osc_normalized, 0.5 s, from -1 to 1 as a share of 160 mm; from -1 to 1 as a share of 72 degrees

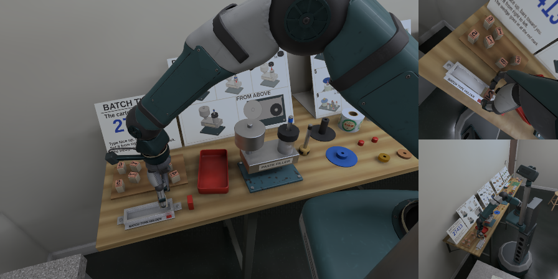R 199 514 54, -60 -16 -79, 77 15 -62, 0, tips 16 45 122, 23 76 100, 6 40 64. Camera -148 335 576, 75 10 -66, 6 -100 -7

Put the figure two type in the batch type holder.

[-0.005, 0.001, -0.061, 0.000, 0.000, 0.000, 1.00, 0.000, 0.000, 0.000, 0.000, 0.000, 0.000, 0.000, 0.000, 0.000]
